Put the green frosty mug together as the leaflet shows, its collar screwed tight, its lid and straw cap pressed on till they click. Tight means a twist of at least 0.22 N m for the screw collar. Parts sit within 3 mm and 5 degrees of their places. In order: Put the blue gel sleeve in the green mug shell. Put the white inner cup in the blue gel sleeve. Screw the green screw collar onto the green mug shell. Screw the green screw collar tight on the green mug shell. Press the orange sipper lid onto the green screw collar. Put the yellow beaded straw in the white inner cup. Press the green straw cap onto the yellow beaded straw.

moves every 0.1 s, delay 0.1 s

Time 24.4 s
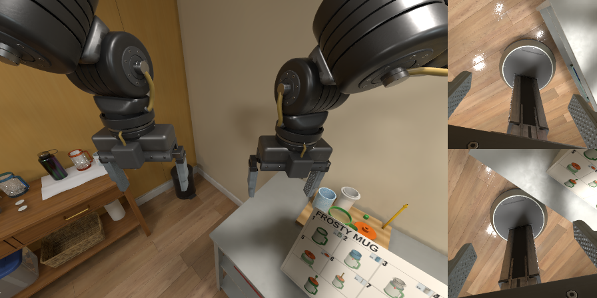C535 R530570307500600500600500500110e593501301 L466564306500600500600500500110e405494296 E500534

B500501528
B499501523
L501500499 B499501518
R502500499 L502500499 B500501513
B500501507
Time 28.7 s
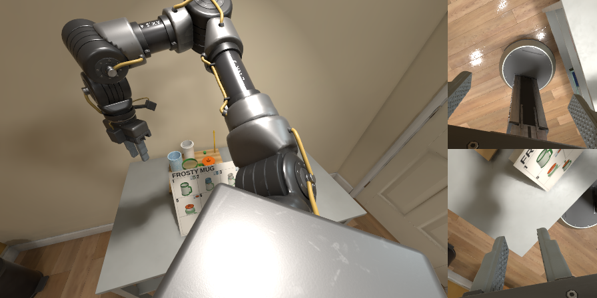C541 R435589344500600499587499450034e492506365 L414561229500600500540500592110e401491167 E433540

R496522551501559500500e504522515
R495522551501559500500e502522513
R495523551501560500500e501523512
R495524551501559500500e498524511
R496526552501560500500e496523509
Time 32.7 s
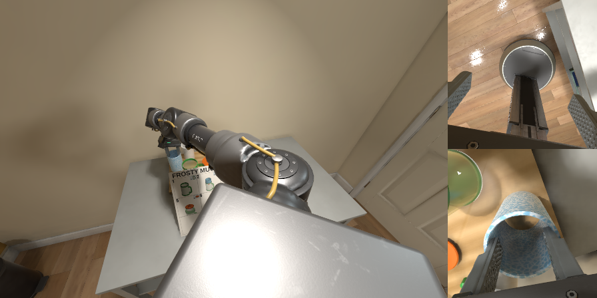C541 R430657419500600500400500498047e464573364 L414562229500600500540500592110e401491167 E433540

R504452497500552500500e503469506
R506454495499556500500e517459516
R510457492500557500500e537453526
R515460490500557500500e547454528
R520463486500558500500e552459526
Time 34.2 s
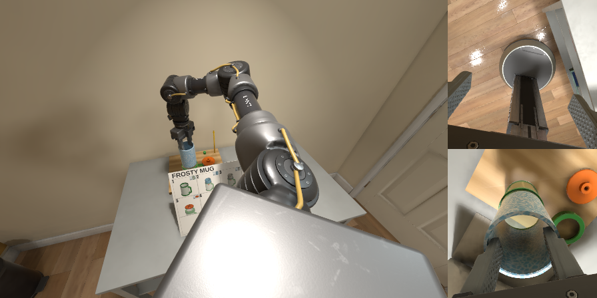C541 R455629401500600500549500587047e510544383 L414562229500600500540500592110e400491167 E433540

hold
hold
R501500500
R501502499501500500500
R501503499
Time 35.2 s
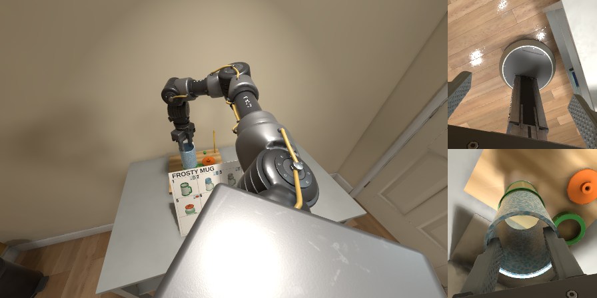C541 R455631401500600501549499587047e511545384 L414562229500600500540500592110e400492167 E433540

hold
hold
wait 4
R500498499
hold
hold
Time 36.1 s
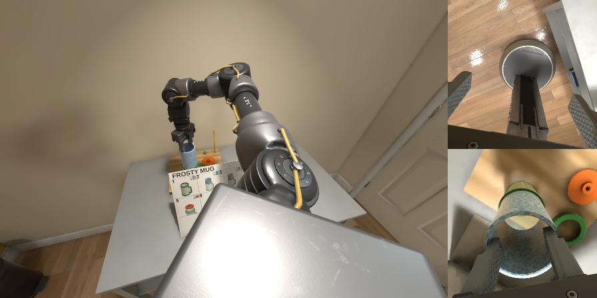C541 R456632401500600501549499587047e511545384 L414562229500600500540500592110e400492167 E433540

hold
R500512500
R500525500
R500541500
R500548500
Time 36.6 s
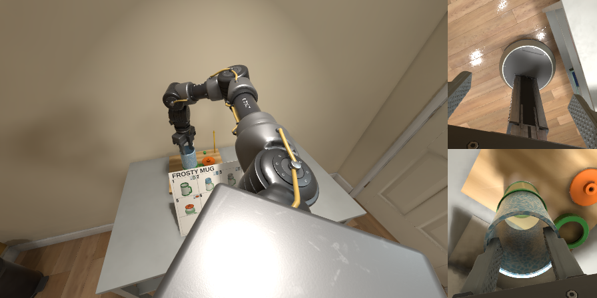C541 R456637401500600501549499587047e511547384 L414562229500600500540500592110e400492167 E433540

R501550500
R500545500e489517500
R500532500e491513500
R500519499500500500490e494509499
R500507499e498505500
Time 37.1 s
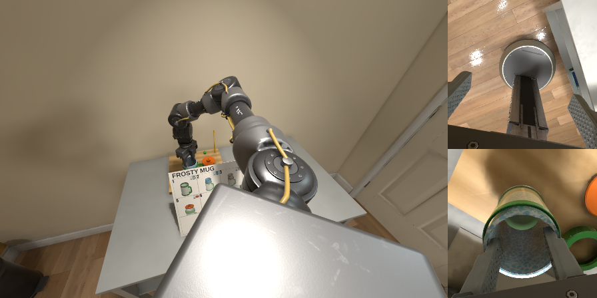C541 R456657401500600501549499587047e506556384 L414562229500600500540500592110e401491167 E433540

Re499501500
hold
hold
hold
R500490500502501503500
R499479503503502506500
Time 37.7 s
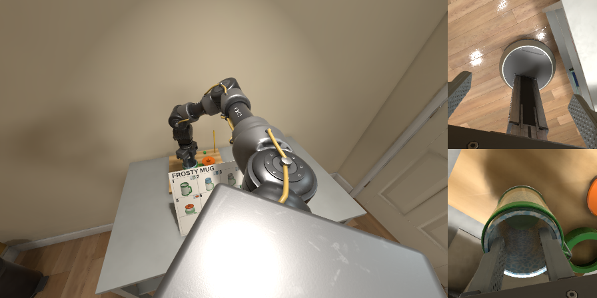C541 R455658401500600501549499587037e505557384 L414561229500600500540500592110e401491167 E433540

R496469514504503507500
R492467527504505507540
R487473545504508507540
R483481559504509507540
R481490568504510506540e471501497
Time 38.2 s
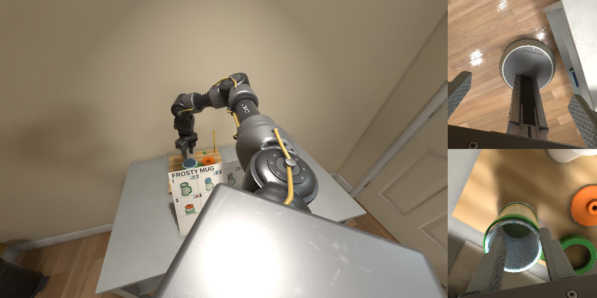C541 R453646410490599507555500583045e511553385 L414561229500600500540500592110e400491167 E433540

R482497568505509506532e461506493
R486504556504507504500
R490508542502505502500
R492511533501504500500e448528482
R493513525e455532480
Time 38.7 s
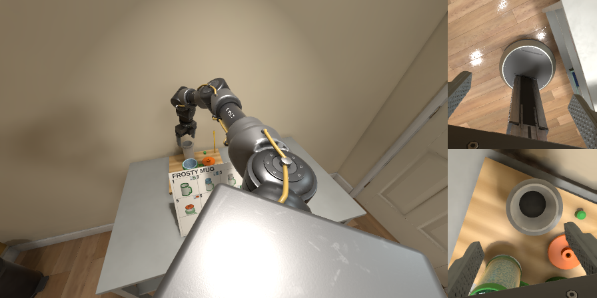C541 R446646438484598513566501575092e494558381 L414562229500600500540500592110e400492167 E433540

R495516516e467533484
R498514507501500500500e485524490
Re494512496
hold
hold
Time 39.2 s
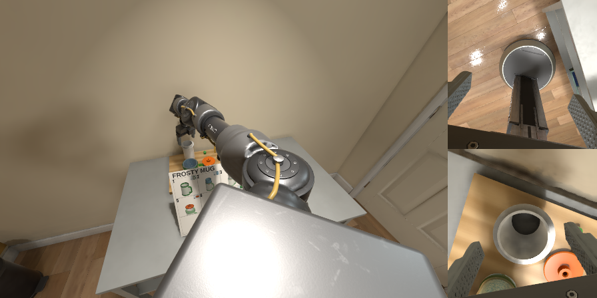C541 R444651445484598514567500574092e480570375 L414562229500600500540500592110e401491167 E433540

hold
hold
hold
R499501500
hold
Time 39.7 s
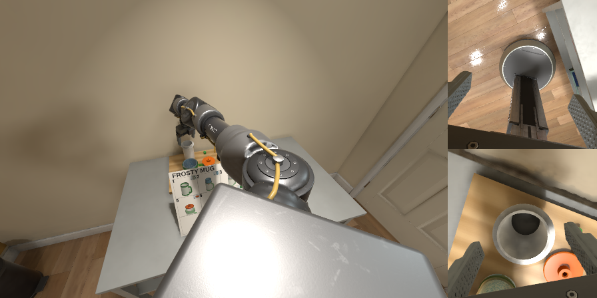C541 R444651445484598515567500574092e480570375 L414562229500600500540500592110e401491167 E433540

hold
hold
R500507499
R501514499
R501517499
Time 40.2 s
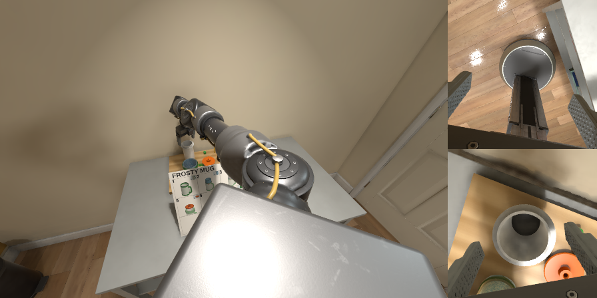C541 R444653445484598515567500574092e480570375 L414562229500600500540500592110e400491167 E433540

R501513500500500500460
R500506500500500500460
R500502500500500500460
R500499500500500500469
hold
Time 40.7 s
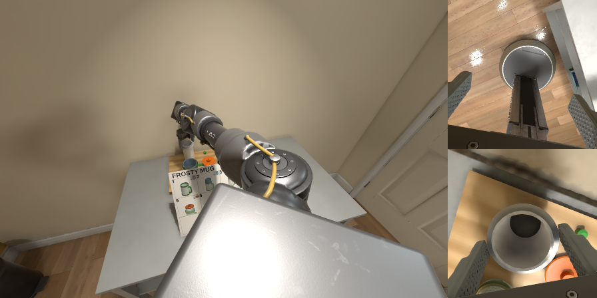C541 R444657445484598514567500574079e479575373 L414562229500600500540500592110e400491167 E433540

hold
hold
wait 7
R500499500501500500514
R500499500501500500504
hold
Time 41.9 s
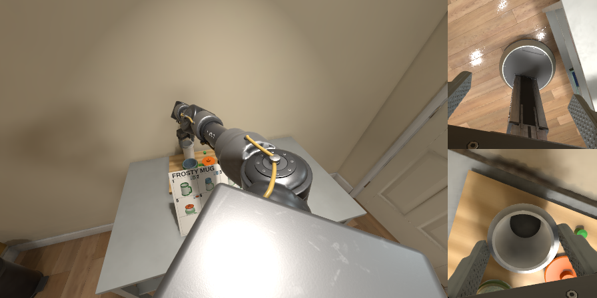C541 R444657445484598515567499574073e479575373 L414562229500600500540500592110e400491167 E433540

hold
hold
R500499501
R499498501
hold
R499499499500500501467
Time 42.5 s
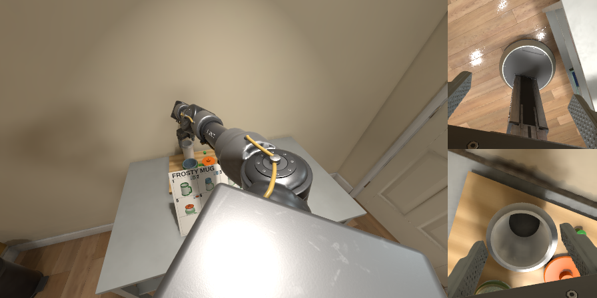C541 R444657445484598515567499574083e479575373 L414562229500600500540500592110e400491167 E433540

hold
R500500500
hold
hold
hold
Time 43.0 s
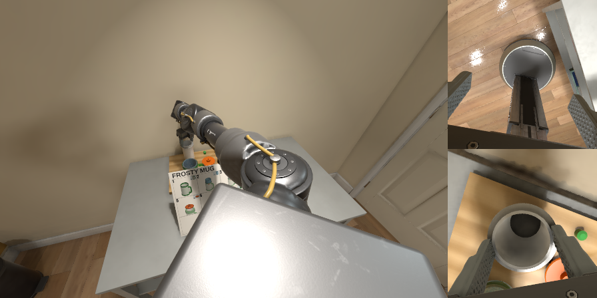C541 R444656445483597515567500574065e479575374 L414562229500600500540500592110e400491167 E433540

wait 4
R500501500
hold
hold
R500490500500494499500
R500477499499487499500
R501458495499473500500
R502446486499461500500e521448514
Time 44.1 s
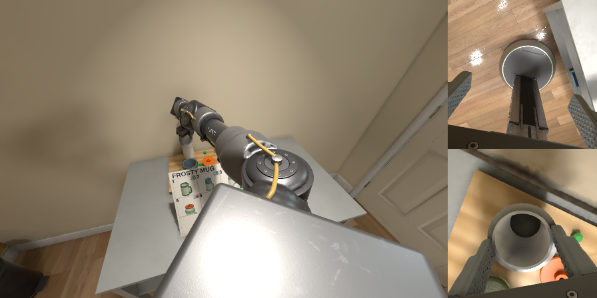C541 R444651445483598513559500581064e480572374 L414562229500600500540500592110e401491167 E433540

R505441476500450500500e527445514
R508445465500444500500e527455511
R511454456499441500500e530462509
R512461450499440499500e533463507
R514469444499440499500e537462505
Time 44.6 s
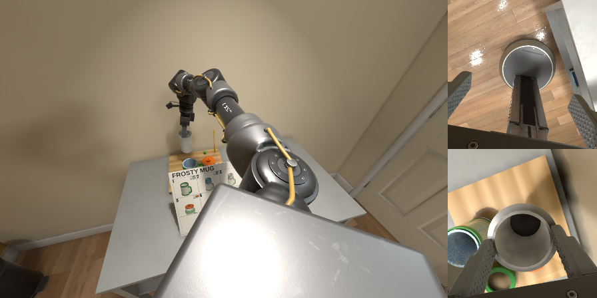C541 R447627432479598496478499598065e492550381 L414561229500600500540500592110e400491167 E433540

R517474439499443499500e538467503
R519484436499451500500
R518493440499461500500
R513507458499477500500
R506514477
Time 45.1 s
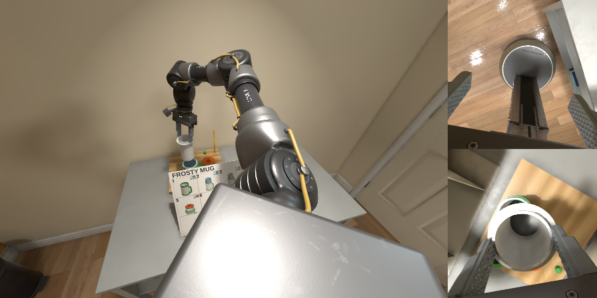C541 R454618405488598482415499553064e511537383 L414561229500600500540500592110e400491167 E433540

R502514492
hold
hold
hold
hold
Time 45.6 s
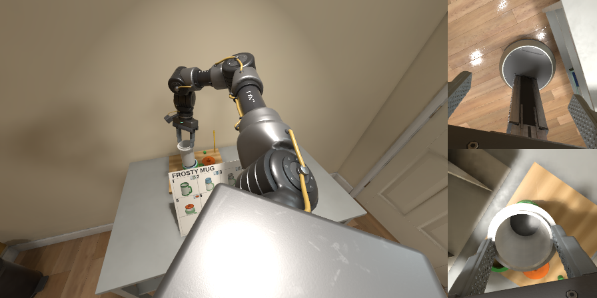C541 R455622401489598481413500549064e514539383 L414561229500600500540500592110e401491167 E433540

hold
hold
R500502500501500499500
R501503500
R502504500501500499500
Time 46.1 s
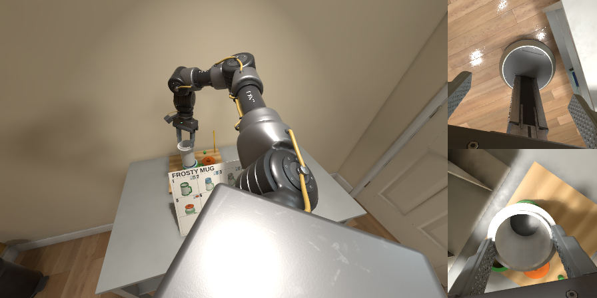C541 R455623401490598482413500549064e514539383 L414561229500600500540500592110e401491167 E433540

R501503500
R501504500
R500504500
hold
hold
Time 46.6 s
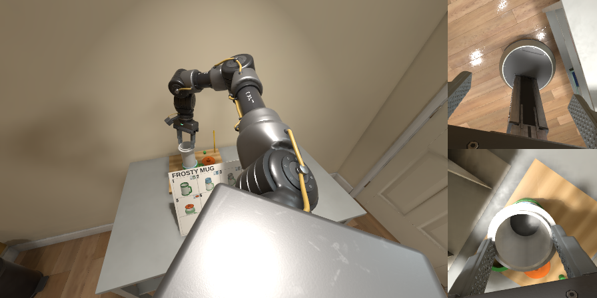C541 R455625401490598482413500549064e514539383 L414561229500600500540500592110e401491167 E433540

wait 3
R500499499
hold
R500499499
hold
hold
R500511499
R500525500e499517503
R501541500e498527504
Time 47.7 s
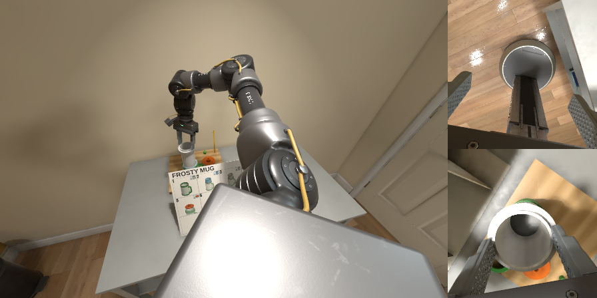C541 R455627401490598482413500549064e514540384 L414561229500600500540500592110e401491167 E433540

R501549501e495531503
R500551500e495531503
R500546500e493527501
R500532499e495519499
R500519499501500500516
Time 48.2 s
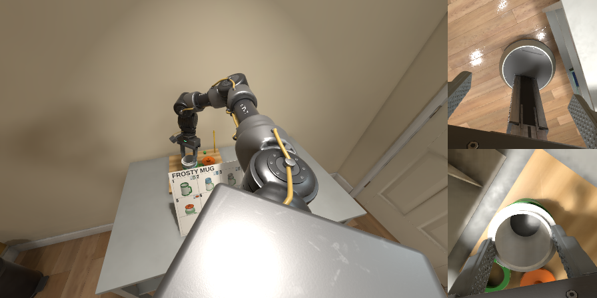C541 R456649401491598482413501549064e511554384 L414561229500600500540500592110e401491167 E433540

R500508499
hold
hold
hold
hold
R501490501502495499500
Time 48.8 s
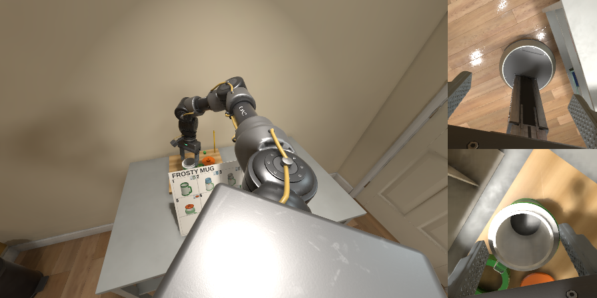C541 R455653401491598483413500549080e510556385 L414561229500600500540500592110e400491167 E433540

R505480502504488498500
R519476505505476498500
R535482508506465498530
R548494511506454499500
R552506513506448500500
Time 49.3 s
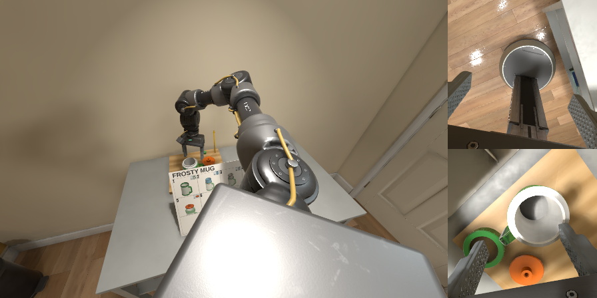C541 R464645403498599488401500517080e514552385 L414562229500600500540500592110e401491167 E433540

R552518514505444501500e539511502
R546525513505444502500e537518500
R541535511505443503500e534520498
R534543509505445504500e527520498
R525550506503452503500e512519498
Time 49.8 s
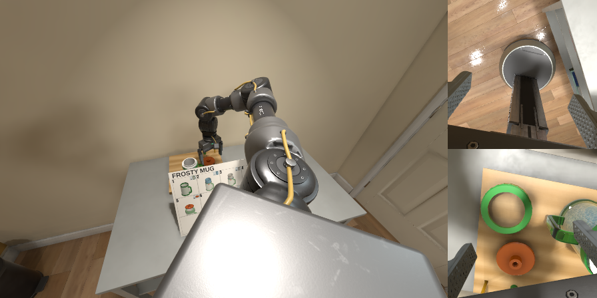C541 R486656409501600497427499432110e530556385 L414562229500600500540500592110e400491167 E433540

R515552504502462501500e496519499
R506543502501478500500
R501530501500491500500
R500515500
R500506499500500501500
